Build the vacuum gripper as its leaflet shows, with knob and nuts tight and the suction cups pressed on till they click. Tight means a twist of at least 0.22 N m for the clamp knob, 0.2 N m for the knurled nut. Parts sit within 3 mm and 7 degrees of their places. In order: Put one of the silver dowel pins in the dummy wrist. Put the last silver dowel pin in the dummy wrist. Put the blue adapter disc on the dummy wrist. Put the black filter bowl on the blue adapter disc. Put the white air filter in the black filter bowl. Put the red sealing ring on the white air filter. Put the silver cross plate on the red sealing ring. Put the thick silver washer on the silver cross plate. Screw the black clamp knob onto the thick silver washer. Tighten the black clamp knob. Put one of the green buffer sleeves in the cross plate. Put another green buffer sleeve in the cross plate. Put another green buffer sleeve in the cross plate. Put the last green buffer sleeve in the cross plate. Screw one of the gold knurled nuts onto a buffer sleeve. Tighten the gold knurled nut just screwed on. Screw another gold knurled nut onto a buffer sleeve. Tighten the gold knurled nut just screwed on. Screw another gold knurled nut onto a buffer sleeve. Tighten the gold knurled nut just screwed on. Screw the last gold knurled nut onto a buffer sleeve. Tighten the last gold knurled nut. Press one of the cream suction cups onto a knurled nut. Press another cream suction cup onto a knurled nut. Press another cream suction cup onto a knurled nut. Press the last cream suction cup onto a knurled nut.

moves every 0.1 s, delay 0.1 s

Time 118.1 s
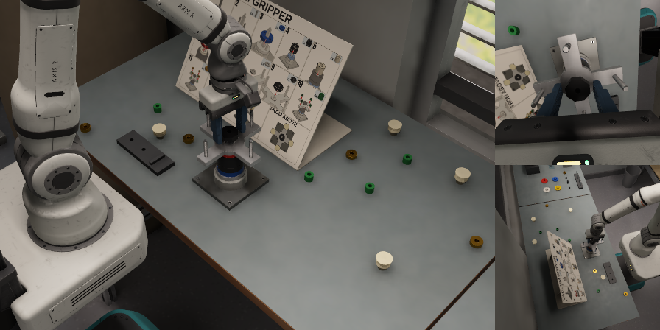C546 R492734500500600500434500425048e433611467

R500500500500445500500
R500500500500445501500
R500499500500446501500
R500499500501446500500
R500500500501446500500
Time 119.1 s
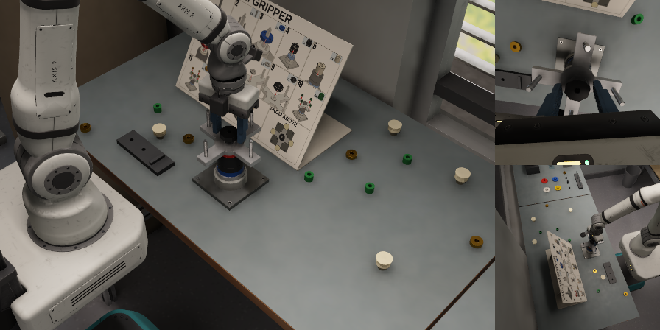C546 R492734500500600500591500459048e433611467

R500500500500446500500
R500500500500445500500
R500499500500445500500
R500500500501446500500
R500500500501446500500
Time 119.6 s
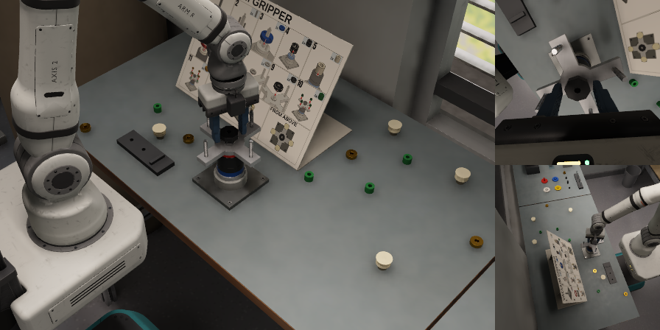C546 R492734500500600500585500553048e433611467

R500500500500446500500
R500499500500445500500
R500500500500457500500
R500500500501478500500
hold
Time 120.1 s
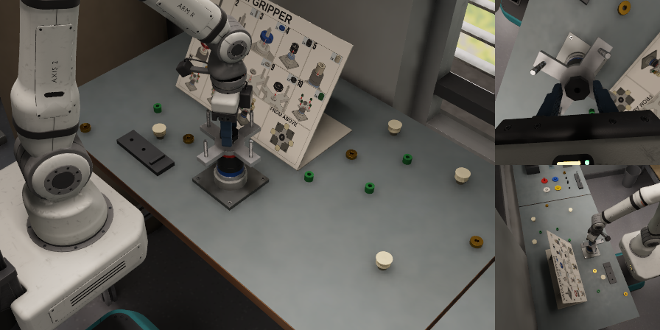C546 R492734500500600500505500600048e433611467

hold
R500499500500500500476
hold
hold
hold
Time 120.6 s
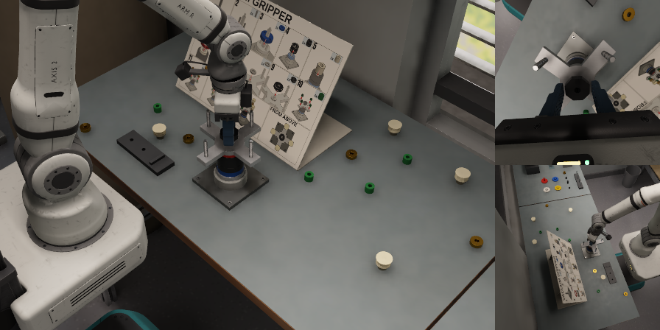C546 R492733500500600500503500600039e432611467

hold
hold
R500500500499512500500
R500500500499533500500
R500500500499549500500
R500500500499554500500
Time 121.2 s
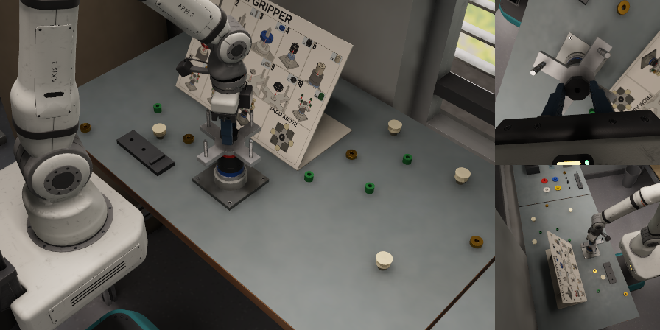C546 R492733500500600500533500594039e432611467

R500500500499554500500
R500500500499554500500
R500500500499555500500
R500500500499555501500
R500500500499554501500
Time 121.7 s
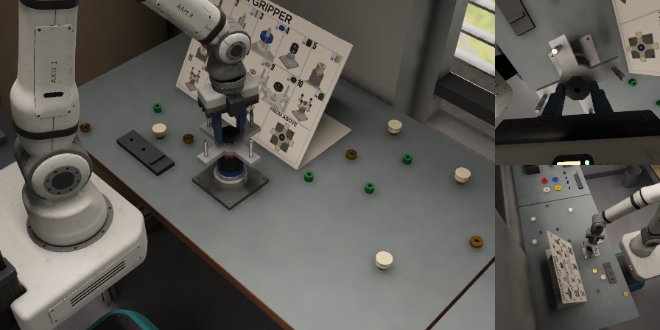C546 R492733500501600501594499535039e432611467

R500500500499554501500
R500500500499555501500
R500500500499555501500
R500500500500555500500
R501500500500555500500
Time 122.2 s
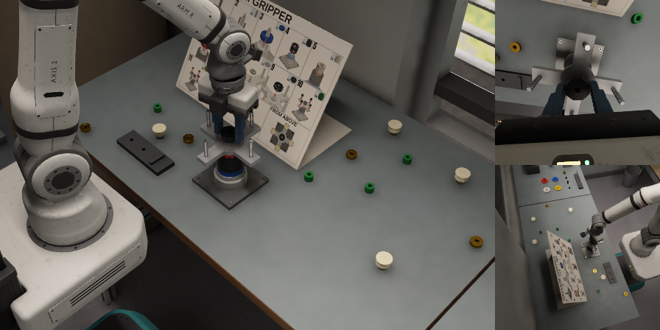C546 R491733500500600500581500441039e433611467

R501500500500554500500
R501500500499554500500
R501500500499555500500
R501500500499555500500
R501500500499554499500
